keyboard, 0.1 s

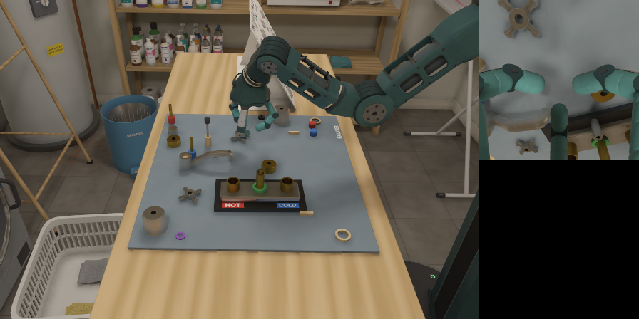R 30 602 928, 1 100 0, 64 0 -77, 31, tips 0 -24 136, 20 12 136, -20 12 136. Base. Camera 680, 0 60 80, 100 -1 0

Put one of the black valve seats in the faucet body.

> a3 f5 w24 e2 z2
